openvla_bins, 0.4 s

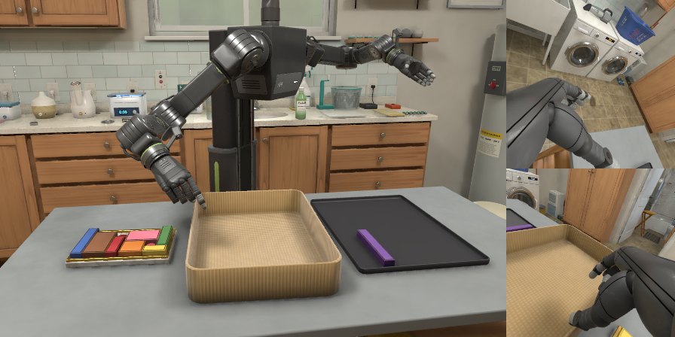R -121 71 834, 46 81 35, 45 12 -88, 35, tips 12 6 105, 13 72 106, 5 36 62, -8 34 56, -18 33 50. L 553 -321 1285, -9 59 -80, -94 -33 -14, 81, tips 13 10 103, 18 -89 104, 3 -89 105, -11 -90 102, -24 -88 86. Base. Camera 1221, -1 -96 -29

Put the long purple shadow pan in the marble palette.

220 129 122 118 53 128 112 128 128 128 128 128 128 128 128 128 128 128 128 128 128 128 128 128 128 128 128 128 255 128 128 128 128 128 128 128 128 128 128 128 128 128 128 128 128 128 128
